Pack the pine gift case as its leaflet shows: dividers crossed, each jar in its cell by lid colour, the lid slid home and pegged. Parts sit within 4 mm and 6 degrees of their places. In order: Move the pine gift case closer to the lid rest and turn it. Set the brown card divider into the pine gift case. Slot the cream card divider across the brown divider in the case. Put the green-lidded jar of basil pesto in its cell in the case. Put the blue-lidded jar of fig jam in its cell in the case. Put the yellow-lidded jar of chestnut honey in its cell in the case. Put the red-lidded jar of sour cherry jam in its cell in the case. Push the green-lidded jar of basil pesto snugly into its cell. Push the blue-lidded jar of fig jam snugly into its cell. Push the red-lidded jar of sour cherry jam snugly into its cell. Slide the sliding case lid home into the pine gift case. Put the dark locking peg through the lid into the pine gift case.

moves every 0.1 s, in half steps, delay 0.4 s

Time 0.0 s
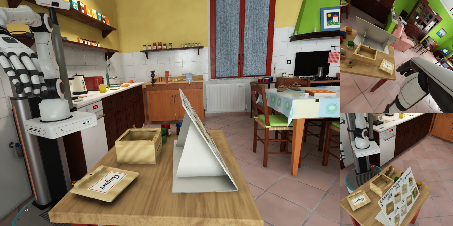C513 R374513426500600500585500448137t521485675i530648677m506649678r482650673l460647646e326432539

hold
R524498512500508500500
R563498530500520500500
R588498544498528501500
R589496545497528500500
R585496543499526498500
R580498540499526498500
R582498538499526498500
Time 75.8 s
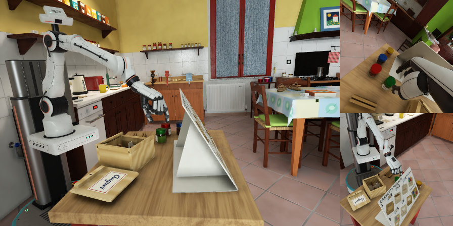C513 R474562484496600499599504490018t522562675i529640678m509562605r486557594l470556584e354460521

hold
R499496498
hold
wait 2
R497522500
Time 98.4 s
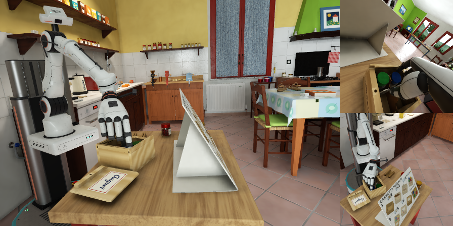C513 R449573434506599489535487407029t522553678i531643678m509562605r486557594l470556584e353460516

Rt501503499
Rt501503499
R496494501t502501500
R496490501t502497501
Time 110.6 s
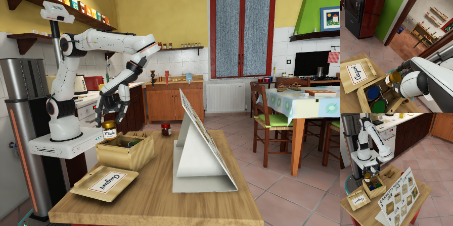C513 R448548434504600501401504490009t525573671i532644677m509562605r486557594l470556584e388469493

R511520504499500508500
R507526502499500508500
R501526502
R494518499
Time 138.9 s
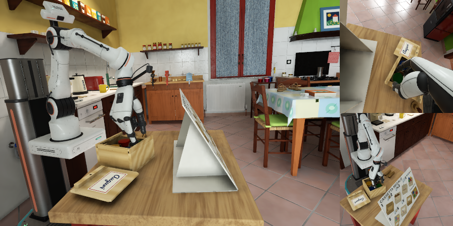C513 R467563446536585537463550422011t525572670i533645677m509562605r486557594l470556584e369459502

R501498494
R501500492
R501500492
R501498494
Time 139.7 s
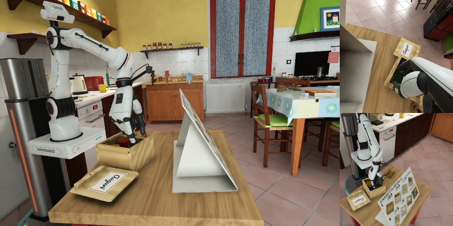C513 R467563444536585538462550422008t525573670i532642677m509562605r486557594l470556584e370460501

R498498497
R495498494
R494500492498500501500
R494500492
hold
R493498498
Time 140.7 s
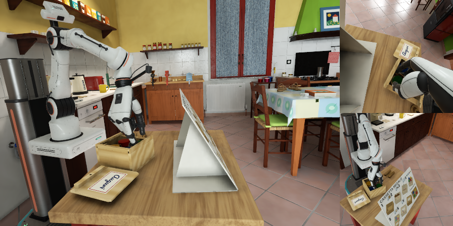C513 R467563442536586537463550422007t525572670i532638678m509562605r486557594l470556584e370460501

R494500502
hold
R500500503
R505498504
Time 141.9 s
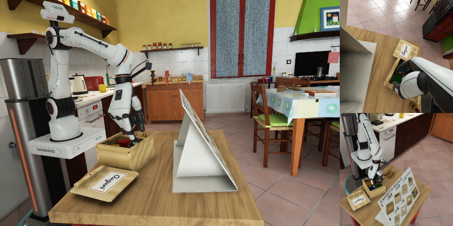C513 R467557444536586537462550422009t525572670i532642677m509562605r486557594l470556584e368459502

R454498515503466510500
R454498515506466511500
R455496517506466511500
R461498515503468510500
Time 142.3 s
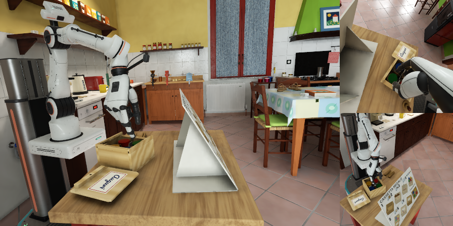C513 R460552446526587543472549417009t525572670i532642677m509562605r486557594l470556584e364458504

R474498509502480506500
hold
hold
hold
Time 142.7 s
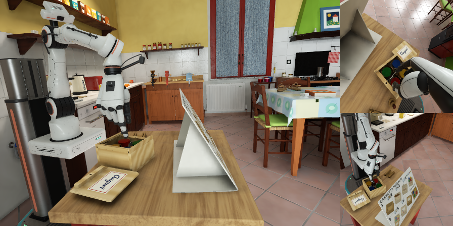C513 R450552450508587549490550414009t525572670i532642677m509562605r486557594l470556584e361457506

R500512503501500502500
R500524507
R502528509501500502500
R502522509
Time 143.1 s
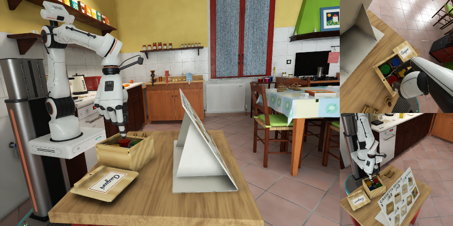C513 R449552450505586550492550414009t525572670i532642677m509562605r486557594l470556584e361457506

R502520509
R500520507
R501520504
R501516504
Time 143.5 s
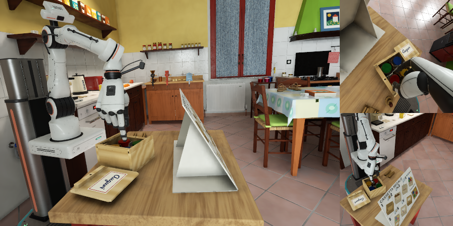C513 R449557452504586551492551414009t525572670i532642677m509562605r486557594l470556584e362457505

R498510504
R494506505
R492500503
R492498503
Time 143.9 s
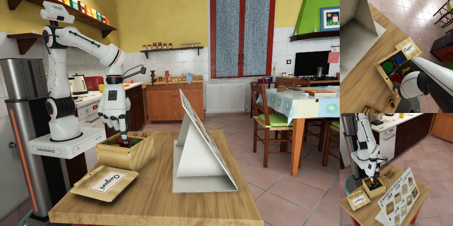C513 R450562453504586551492551414009t525572670i532642677m509562605r486557594l470556584e363458504

R492498503
R494500502
R496500501
hold
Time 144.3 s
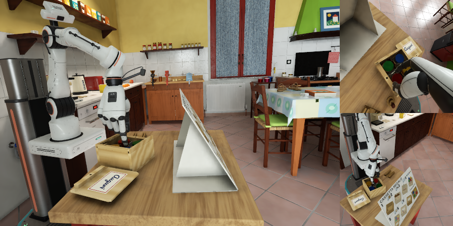C513 R448562454504586551492551414009t525572670i532642677m509562605r486557594l470556584e362457505

R502498496
R507498490
R501500482
R493500478
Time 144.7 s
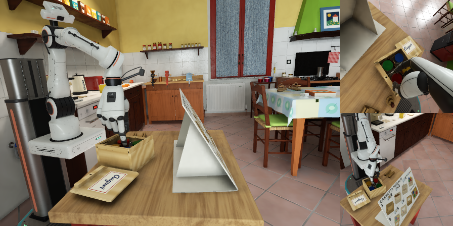C513 R448563454504586551492551414009t525572670i532643677m509562605r486557594l470556584e362457505

R488498481
R489498486
R491498492
R492498499
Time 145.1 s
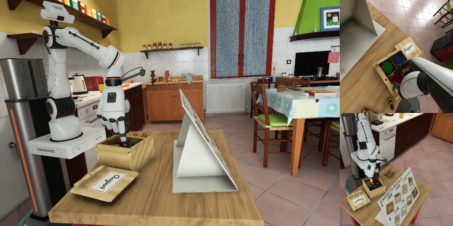C513 R448563450504586551492551414009t525572670i532642677m509562605r486557594l470556584e363458504

R492498503
R492498503
hold
hold
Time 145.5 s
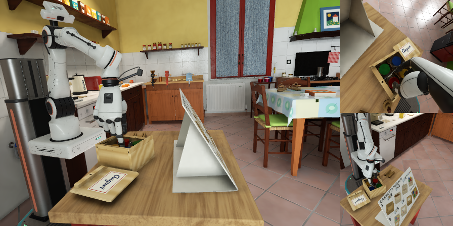C513 R446562448504586551492551414009t525572670i532642677m509562605r486557594l470556584e363458504

R504500502
R510498503
R512494506
R510488507
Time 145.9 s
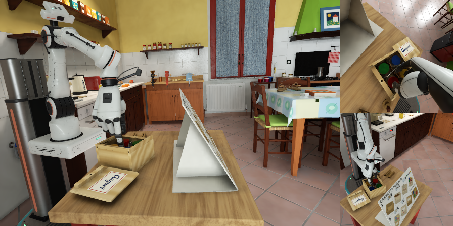C513 R446562449504586551492551414009t525572670i532642677m509562605r486557594l470556584e362457504

R508480507
R505470504
R502458503
R500452503
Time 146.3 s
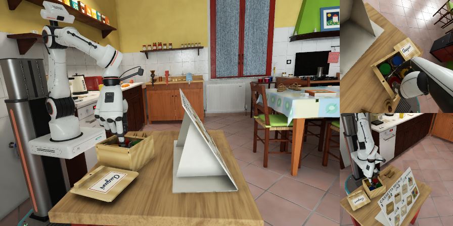C513 R448561450504586551492551414009t525572670i532642677m509562605r486557594l470556584e363458504

R498468501
hold
hold
hold
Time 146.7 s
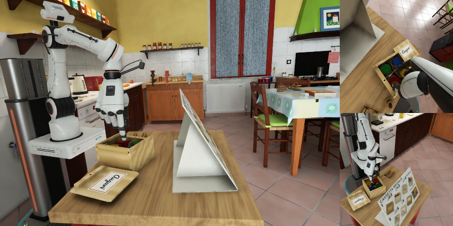C513 R449553450505586550492551414009t525572670i532642677m509562605r486557594l470556584e362457505

hold
R498478501
R498462501
R499470498
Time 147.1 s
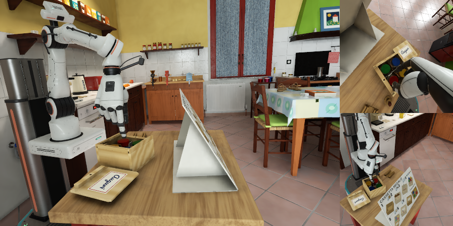C513 R449552450504586551492551414009t525572670i532642677m509562605r486557594l470556584e362457505

R498492501
hold
hold
hold
Rt499491504i500501501m500500506
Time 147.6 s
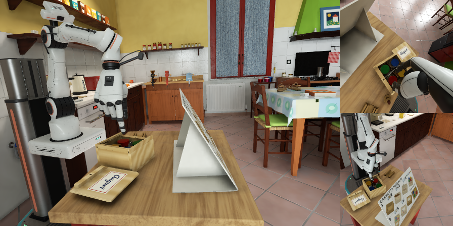C513 R449547450504586550492551414009t525572670i532642677m509562605r486557594l470556584e361457506

Rt497466510i501503500m499502528
Rt497438509i501504500m498531559
Rt498433502i501505499m500576562
Rt499445495m501573539
Rm502552512
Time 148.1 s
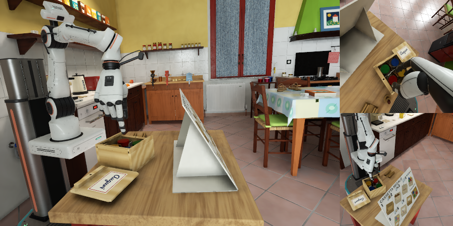C513 R449547450504586551492551414021t524561675i532644678m508561616r486557594l470556584e361457506

Rm501522501
Rm501511500
hold
R499498498t500505501i501496501m500500499
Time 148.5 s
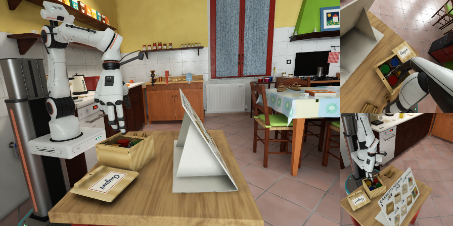C513 R449547450504586551492551414135t521488676i533648677m508638678r486557594l470556584e361457506

R495500486494490499500t500512502i501491501m500494500
R487504470489476498500t500517502i500486501m500488500
R483506460485468496500t500513500i500488500m500488500
R482508456484468495500t500510500i500489500m500488500
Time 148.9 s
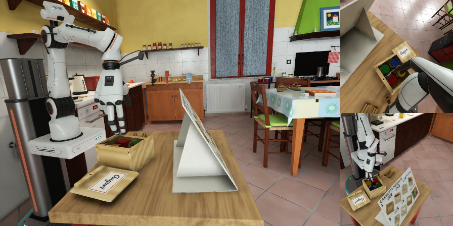C513 R449547450504586551492551414137t521486675i533647677m509649678r486557594l470556584e361457506

R483508458484468495500t500509500i500490500m500488500
R481508459482468496500t500513500i500489500m500488500
R480508457481468494500t500511500i500489500m500488500
R481508459481468494500t500509500i500489500m500488500
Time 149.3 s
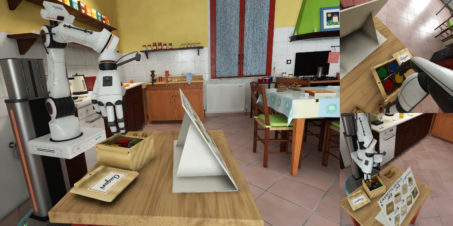C513 R446549442496591542511542410108t522503677i534631678m509635678r486557594l470556584e359457506

R481510459482468496500t500509500i500489500m500488500
R481510459484468495500t500509500i500488500m500488500
R479512458484468492500t500509500i500488500m500488500
R477514457486468488500t500509500i500487500m500488500
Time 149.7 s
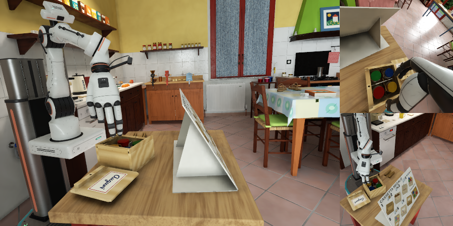C513 R442551432490595529535530411080t521517677i534617678m509619678r486557594l470556584e356456507

R479516458488468487500t500510500i500488500m500488500
R476516458488468484500t500510500i500494500m500494500
R477516460488470484500t500509500i500496500m500495500
R477518457489470486500t500504500m500496500
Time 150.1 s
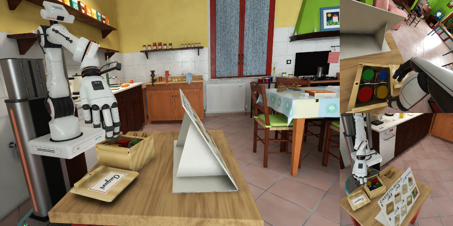C513 R438554422490598516558519420053t521528677i534601678m509603678r486557594l470556584e354456508

R479520458490470487500t500501499i500498499m500498499
R478520461489472486500t500507498i500496499m500496499r500500498l500500499
R479518463489472486500t500502500i500500499m500499500r499500500l500499501
R481518464489470486500i500501500
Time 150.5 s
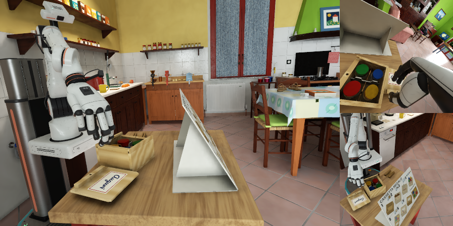C513 R434558412497600506577506436035t522538677i534593678m509595678r486557594l470556584e353456506

R483524468490474487500r500500501l500500501
R485538474494482492500t500499500
R490540480498490494500
R496522491
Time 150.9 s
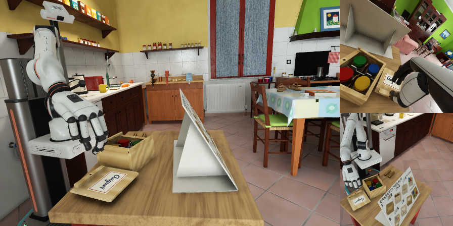C513 R430562403506600499589494455030t522541677i534592677m509592678r486557594l470555585e354457499

hold
hold
hold
hold
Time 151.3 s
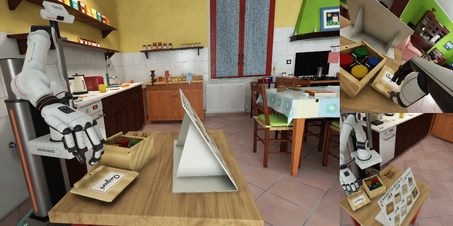C513 R429569398511599497593488464031t521540677i534593678m509593678r486557594l469556585e356459491

hold
hold
R501498502
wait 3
R498522504497502502500
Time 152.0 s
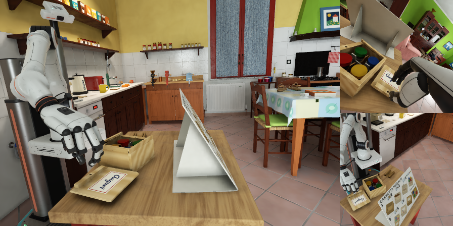C513 R429569398511599497592488464032t521540677i534593678m509593678r486557594l469556585e356459492

R495544506
R496548505
R497540500497500500500
R498532501
R500524503
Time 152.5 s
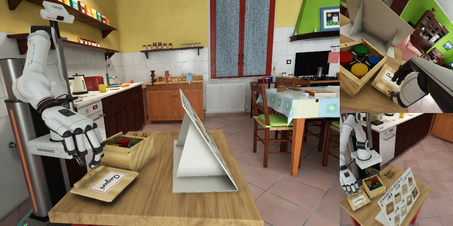C513 R428573399510599495592489463032t521540677i534593678m509593678r486557594l469556585e356460491

hold
R498504501
R498498501
hold
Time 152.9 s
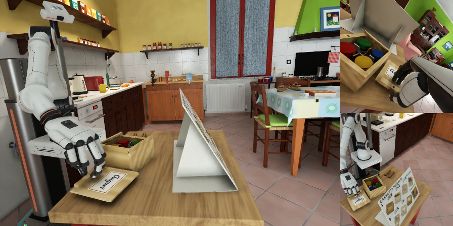C513 R428581399510599494592488463032t521540677i534593678m509593678r486557594l469556585e358461487

Rt500503500i500499500m500497500
Rt500505500i500496500m500495500
Rm500495500
Rt500504500i500496500m500495500
Rt500504500i500496500m500495500
Rt500504500i500496500m500499500
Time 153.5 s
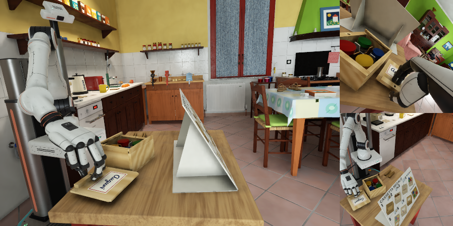C513 R428581399510599494592488463029t522542677i534592678m509591678r486557594l469556585e358461487

Rt500504500i500496500m500501500
Rt500499500i500496500
Ri500495500
Rt501511497i499496499m500494498r500500498l501500498
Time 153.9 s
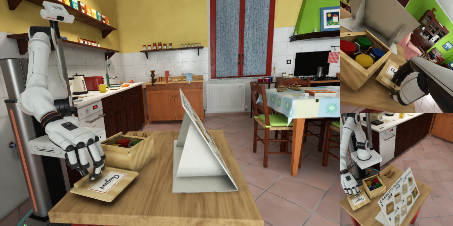C513 R428581399510599494592488463018t522547677i534587678m509585678r486557594l469556585e358461487

Rt502524492i498492496m499489495r500500496l501500496
Rt503533488i497488495m499486494r500500496
Ri498487495r500500496l501501496
Rt503529489r500500496l501501496
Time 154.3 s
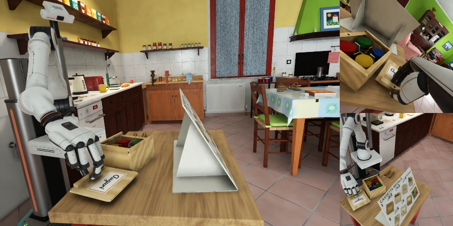C513 R428581399510599494592488463018t522546677i534583678m509587678r486557594l469556585e358461487

Rr500500496
Rr500501496l500501497
Rr500501496l500501497
R500496500
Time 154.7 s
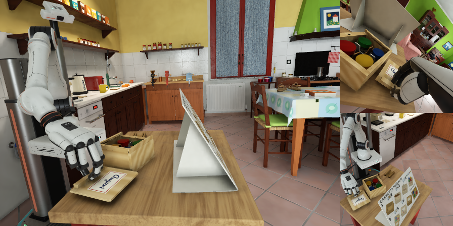C513 R428581399510599494592488463012t521551676i534584677m509584677r486557589l470556580e358461487

R500488500r499501496l500501497
R501472502
R500436503
R500406503r500502498l500501499
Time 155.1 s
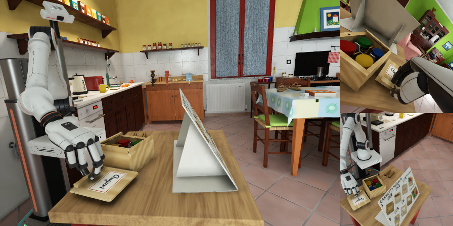C513 R428581399510599494592488463012t521551676i534584677m509584677r486558584l470558576e358461487

R506392511500504500500
R511404524501508502500
R519426538500518500500
R527452549500530500500
